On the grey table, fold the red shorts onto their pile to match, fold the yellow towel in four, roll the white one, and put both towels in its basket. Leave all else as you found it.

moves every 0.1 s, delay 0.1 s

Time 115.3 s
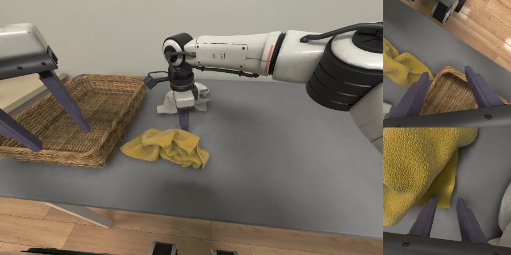C546 R492596336500600500479500598038e552521292 L436555291500600500418500443070e373520266 E506546

R500505500
hold
hold
hold
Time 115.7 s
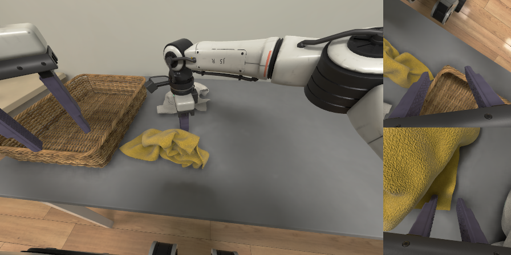C546 R492598336500600500479500598038e552522292 L436555291500600500418500443070e373520266 E506546

hold
R500501501
hold
R500502500
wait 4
R500502499500500500495
hold
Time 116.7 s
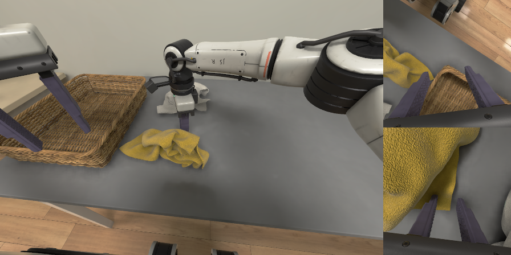C546 R492599336500600500479500598037e552522292 L436555292500600500418500443070e373520266 E506546

R500501499500500500490
R501501498
R501501498500500500492
R501501497
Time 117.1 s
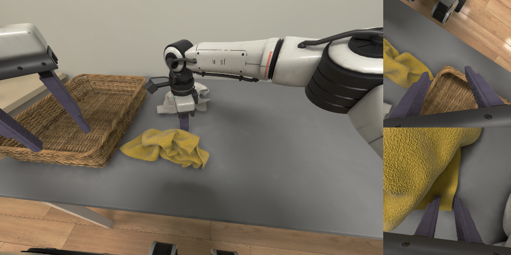C546 R492599335500600500479500598020e553522292 L436555292500600500418500443070e373520266 E506546

R500501497500500500495
R500502498
R500502498500500500495
R501501497
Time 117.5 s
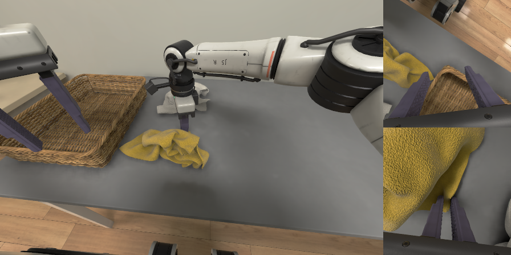C546 R492599334500600500479500598009e554522292 L436555292500600500418500443070e373520266 E506546

R501501497500500500497
R500502497
R500502497
R501501497
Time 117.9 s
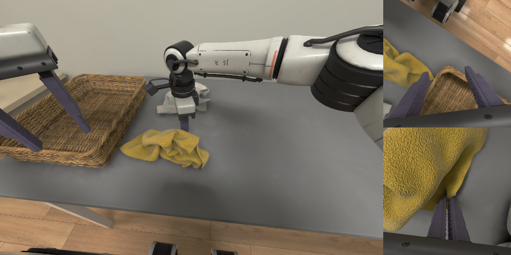C546 R493599333500600500479500598005e555521292 L436555292500600500418500443070e373520266 E506546

R501501497
hold
hold
R500502499
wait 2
R501497500
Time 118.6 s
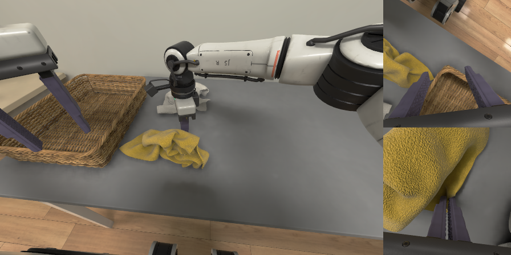C546 R493599332500600500479500598005e555521292 L436555292500600500418500443070e373520266 E506546

R502492501500501500500
R503487503500502500500
R504483503500502500500
R508480503500503500500
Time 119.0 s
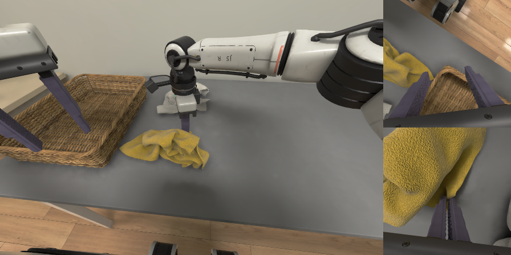C546 R494596333500600500480500598005e556519291 L436555291500600500418500443070e373520266 E506546

R512479503500503501500
R515481503500503503500
R517482502500504504500
R519485502500504505500
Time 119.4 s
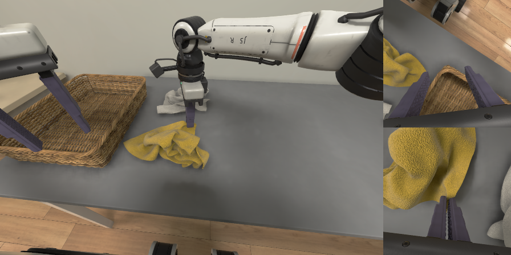C546 R498587334498600500485499599005e561515290 L436555291500600500418500443070e373520266 E506546

R520487502500503506500
R521489502500503507500
R521491502500503507500
R522494502500503506500
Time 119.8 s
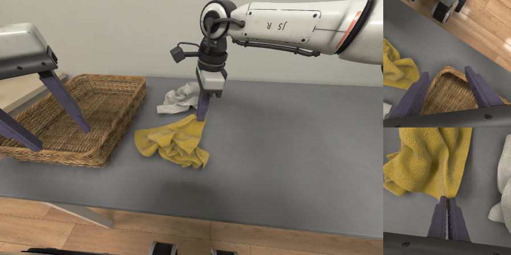C546 R507581335488599501490498599005e574513288 L436555291500600500418500443070e373520266 E506546

R523496502500504506500
R524497501499503506500
R524498501499503505500
R524499501500503505500
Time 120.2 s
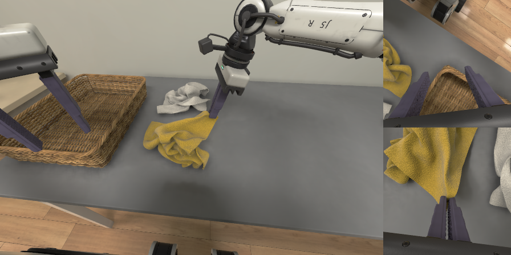C546 R518578336479598502495497600005e588515284 L436555291500600500418500443070e373520266 E506546

R524499500500503505500
R523499499500502505500
R520499499499502504500e519503488
R517499500499502504500e515502490
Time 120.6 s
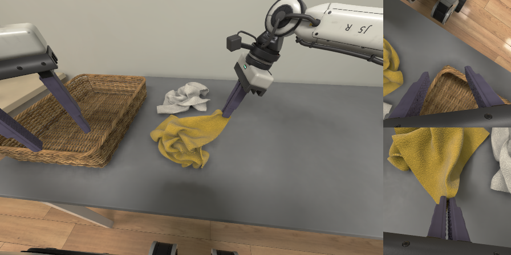C546 R528578336471596503500496600005e599518279 L436555291500600500418500443070e373520266 E506546

R515499500500501503500
R512500499500501502500
R508500500
R504500500500500501500
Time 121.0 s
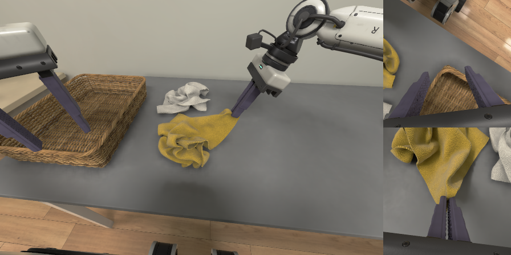C546 R535577335467594504502497600005e605519275 L436554292500600500418500443070e373520266 E506546

hold
hold
hold
hold
hold
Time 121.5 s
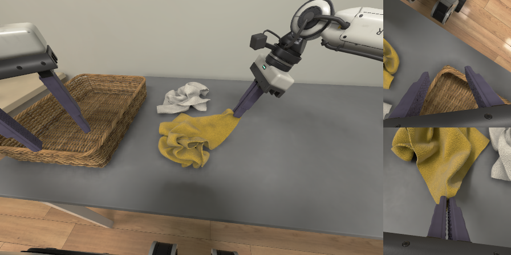C546 R536577335466594504502497600005e606519275 L436555291500600500418500443070e373520266 E506546

R503499499 L503500503500498500500
R507499497500501500500 L507500507500497500494
R511499495500501501500 L511501511500495500500
R514498494499501501500 L513501514500493500490e510492511
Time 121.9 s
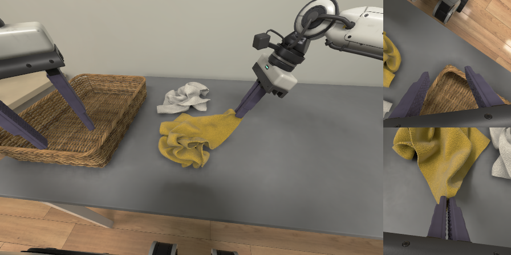C546 R538577335466594504503497600005e607519274 L438555294500600500420500440070e374520267 E506546

R516498493499501501500 L516501517500492500500e512489512
R518498492500501501500 L518501519500491500496e514487513
R520498492500502502500 L519502519501491500500
R519498492 L519502519501491500497
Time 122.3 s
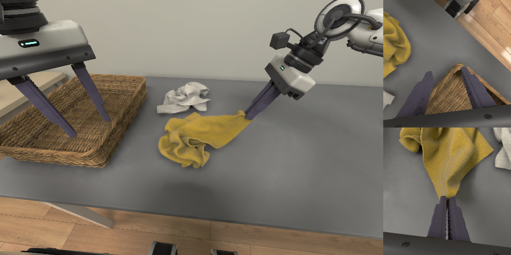C546 R545576331464593504505497600005e613520269 L445555301500600499429499430056e380515273 E506546

R519499492499501501500 L519502519500491500500
R519499492499501501500 L520502519500491499497
R519499492499501502500 L521502518500490498500
R519498492499502502500 L521502518500490497500
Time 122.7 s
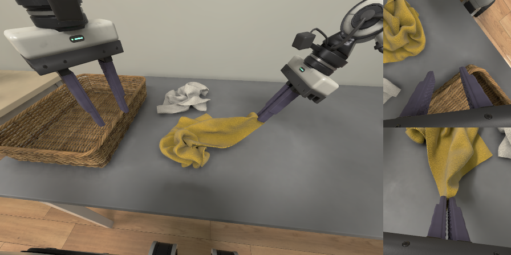C546 R554575328462592504507498600005e619522262 L454556310500600499439500421050e387512280 E506546

R519498493 L521503518500491496500
R518498493499501501500 L521503517500491496496
R518499494499501501500 L520502516500491496500
R517500494499501501500 L519502515500491495500
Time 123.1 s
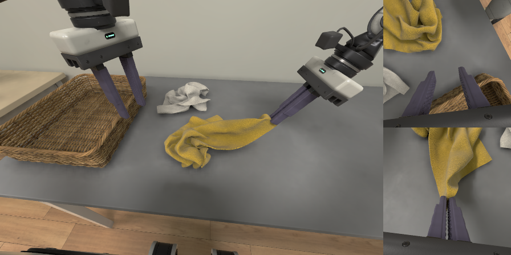C546 R562575325460592504509499600005e623524256 L463557318506600499452502412046e394512286 E506546

R514500495500501501500 L516502512499492495500e508498505
R511499496500501501500 L514502510499494496500
R509499497 L511501508500496497500
R507500498 L508501506500497498500
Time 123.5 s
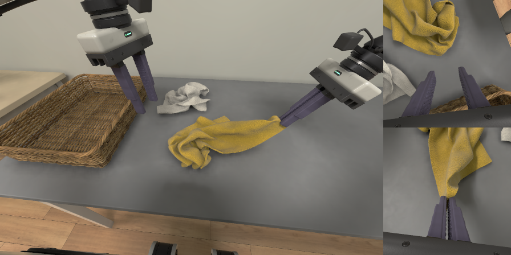C546 R569575322458591505511500599005e626526251 L471558323512599498462503407046e399511289 E506546

hold
hold
L500500500
hold
hold
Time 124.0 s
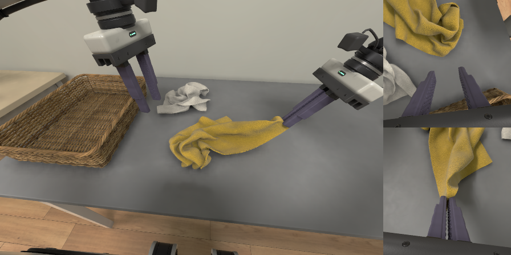C546 R569575322459591504510500599005e627526251 L472558324513599498464503407046e399512290 E506546

R499500501 B500500499
L501500500 B500500497
R498500501 L502500501 B500500494
R497500502 L504500501 B500500492
R496500503500499501500 L504500501500501500500 B500500490
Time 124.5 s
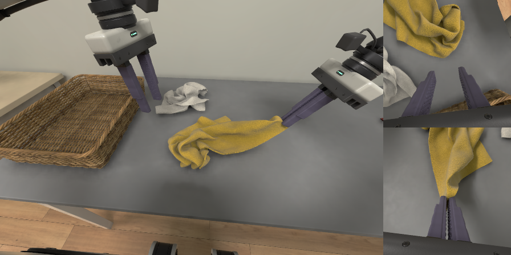C546 R569575323459591504511500599005e626526252 L472558324513599498464503407046e400512289 E506546

R494500504500498501500e496497506 L504500501 B500500488
R493500504500498500500e495495507 L504500500500501500500 B500500486
R491499505500498500500 L503500500 B500500485
R490500506500498500500 L503500501500501500500 B500500483
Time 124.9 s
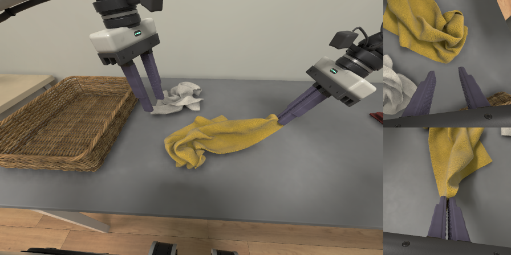C546 R566574324458591503508500600005e625524255 L474558324513599498462503407046e401511290 E506546

R489500507500497500500 L503500501 B500500481
R487500507500497500500 L503500501500501500500 B500500480
R485500507500497500500 L503500500 B500500479
R485500508500496500500 L502500500 B500500478
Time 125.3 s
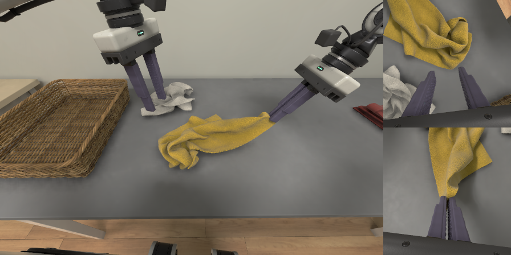C546 R560574327458591501503500600005e621523260 L475558325513599498461503408046e402511291 E506546

R484500509500496500500 L502500500 B500500477
R483500509501496500500 B500500477
R482500508501496500500 L501500500 B500500477
R481500508500496500500 B500500477
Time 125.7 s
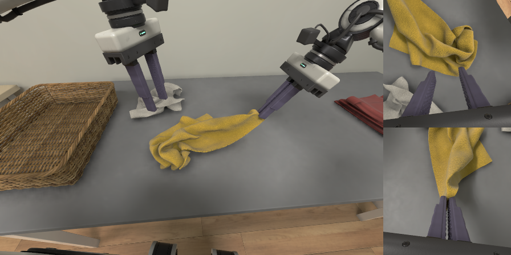C546 R553574331458591499497500600005e616523266 L476558325513599498461503408046e403511291 E506546

R481500508500496500500 B500500478
R481500508500496500500 B500500478
R481499507500496501500 L499500500 B500500479
R482500507500496501500e485496512 B500500480
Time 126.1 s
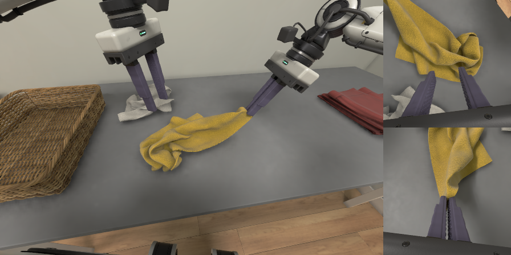C546 R543574335458591495489500599005e608523273 L476558325513599498461503408046e403511292 E506546

R482500506500496500500 L498500500 B500500481
R483499506501496500500 B500500482
R484499505501496500500 L498499499 B500500484
R485500505500497500500 L498500499 B500500486
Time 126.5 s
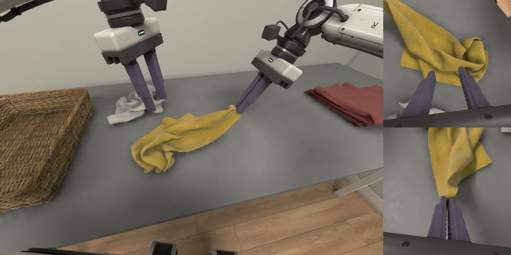C546 R537574337458591493484500599005e603521278 L476558325513599498461503408046e403511291 E506546

R486500504500498500500 L497500500500499500500 B500500488
R488500503500498500500 L496500500 B500500489
R489501503500497500500 L496500499500499500500 B500500491
R491501503 L497500499 B500500494
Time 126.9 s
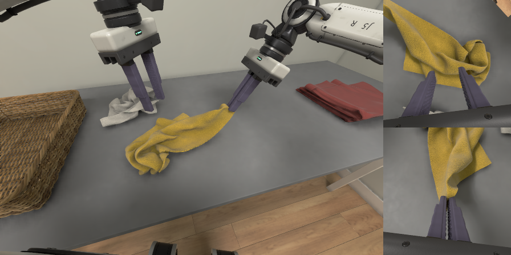C546 R531574339459591491480500598005e598521281 L474558324513599498462503408046e402511291 E506546

R492500502500499500500 L496500499500499499500 B500500497
R494499501500499500500 L496500499
R495500501500499500500 L496500499500499500500
R497500501500499500500
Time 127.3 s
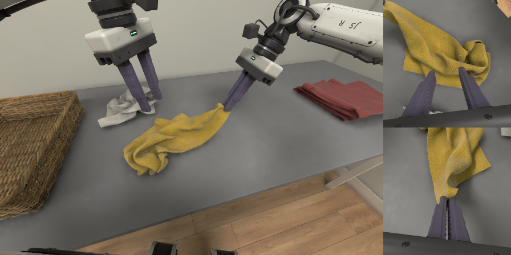C546 R528574340459591490477500597005e595521283 L473558324514599498463504407046e400512290 E506546

L499500500
hold
R500500500
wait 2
L502503506500501502500
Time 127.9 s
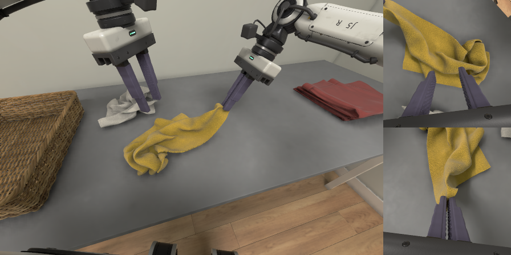C546 R527574340459591490477500597005e594521283 L472558324514599498464503407046e400512290 E506546

L505506513501503503497
L508510520501504505500
L509513525501505506500
L511518529501506506500
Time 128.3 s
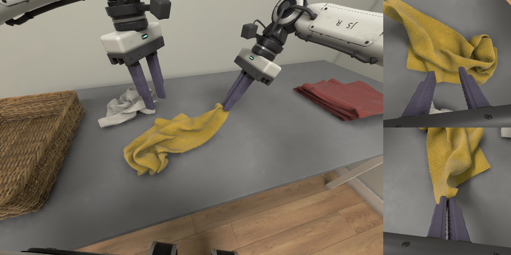C546 R527574340459591490477500597005e594521283 L475561331508600498459501409043e405512293 E506546

L512522532502507505497
L513525533502508504500
L512526531502508503500
L511527527502507501500
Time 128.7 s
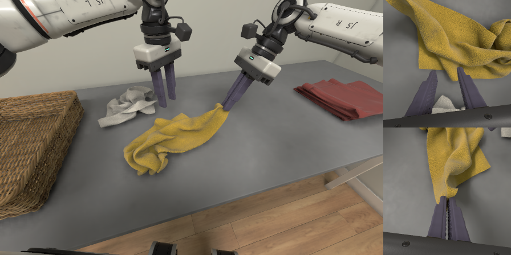C546 R527574340459591490477500597005e594521283 L480571344500600499449499414040e419515300 E506546

L509527524501507500500
L507525519501506500500
L507521515501505500500
L505516511501503499500
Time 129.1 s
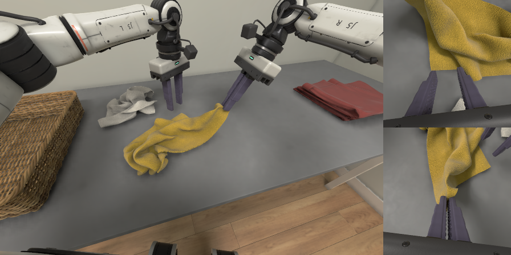C546 R527574340459591490477500597005e594521283 L484583354499600499441499419040e429521303 E506546

L503512508501502499500
L501506504
hold
L500500500
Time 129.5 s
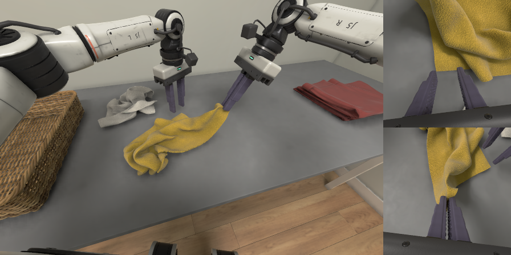C546 R527574340459591490477500597005e594521283 L485587357500600500439500421040e431524304 E506546

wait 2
L502501501500501500500
L504503502
L505506503500502500500
L505508504500502500500
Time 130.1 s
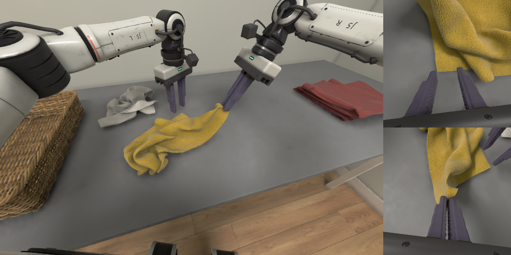C546 R527574340459591490477500597005e594521283 L486587357500600500438500422040e432525304 E506546

L506510504500502500500
L507512504501502501500
L505513503
L503512502
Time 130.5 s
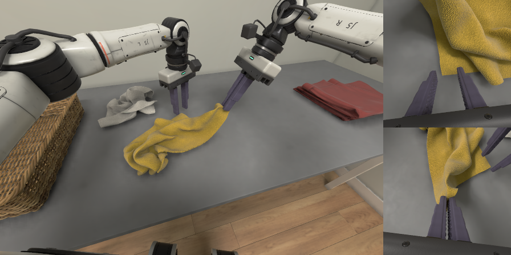C546 R527574340459591490477500597005e594521283 L488592359500600500435500424040e436527305 E506546

L502511501500500499500
L501509501
L500507500
L500505500
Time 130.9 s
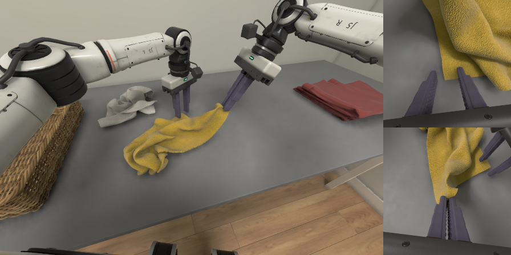C546 R527574340459591490477500597005e594521283 L489597359500600500435500424040e437530305 E506546

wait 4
L500501500
hold
L500502500
hold
hold
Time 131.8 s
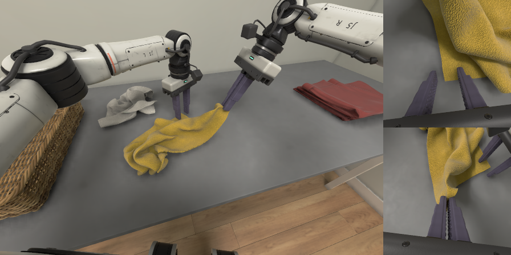C546 R527574340459591490477500597005e594521283 L489598359500600500435500424040e437530305 E506546

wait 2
L500502500500500500494
L499501500
L499501499500500500488
L498501498
L498501498500500500483
L498501498
L498501498500500500491
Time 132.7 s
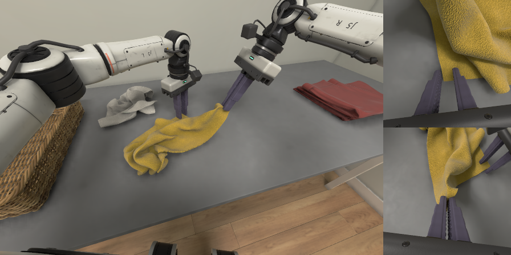C546 R527574340459591490477500597005e594522283 L489598359500600500435500424023e436530305 E506546

L498501498
L498502498500500500496
L498502498
L498501498500500500497
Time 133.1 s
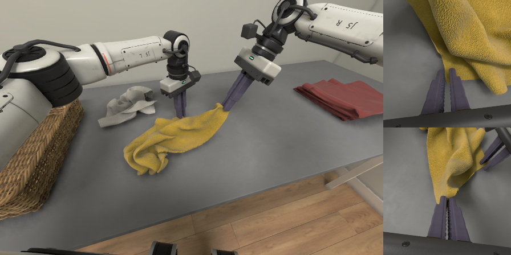C546 R527574340459591490477500597005e594522283 L488598358500600500435500424010e434530305 E506546

L498501498
L498502498
L498502498
L498501498
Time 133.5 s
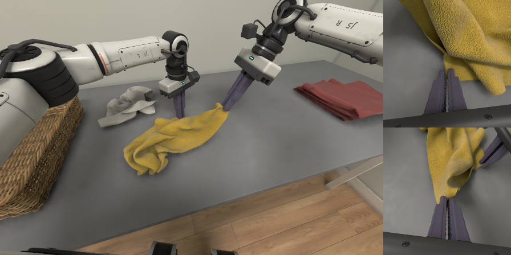C546 R527574340459591490477500597005e594522283 L487598357500600500435500424005e432530305 E506546

L498501498
hold
L499502499
hold
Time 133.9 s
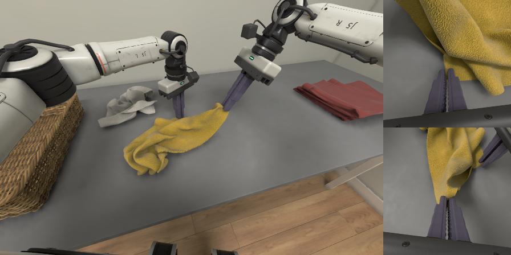C546 R527574340459591490477500597005e594521283 L487598356500600500435500424005e432530305 E506546

hold
hold
R501500500502501499500 L500497500500499501500
R503499500505503498500 L500491500501498501500
R505497499508504497500 L500484500502497500495
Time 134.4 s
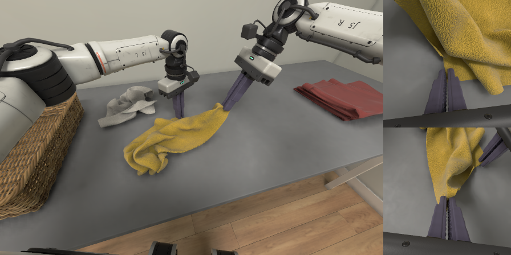C546 R527574340460591493478498597005e594521283 L487597356499600501436500423004e432530305 E506546

R507495499509505495500 L500478501503495499500
R510491501509507494500 L501471501503493499500
R512487503509507494500 L501465500504491498500
R514483504507507495500 L501463500505488496500
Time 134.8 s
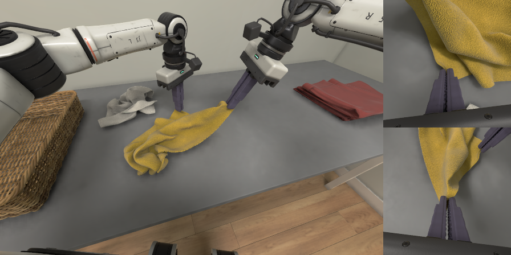C546 R531571340467594509486486598005e600517278 L487586357501600505443505418002e430525304 E506546

R515480504506507495500 L501463499505487495500
R515478505505507495500 L502463498505487494500
R516475506504507496500 L501463498506487493500
R515473507504506496500 L501463499507488492500
